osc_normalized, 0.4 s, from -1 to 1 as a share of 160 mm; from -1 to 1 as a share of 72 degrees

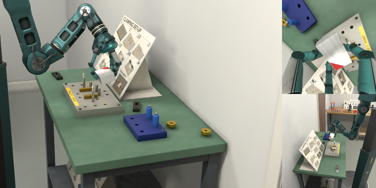R 362 203 160, 15 10 -98, -93 35 -11, 54, tips 0 -27 150, 46 27 153, -22 13 149. Base. Camera 1152 -1341 787, -36 85 -38, 91 40 3

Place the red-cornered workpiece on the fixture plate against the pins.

[0.000, 0.000, 0.000, 0.000, 0.000, 0.000, 0.47, 0.000, 0.000, 0.000, 0.000, 0.000, 0.000, 0.000, 0.000, 0.000, -0.388, -0.022, 0.092]
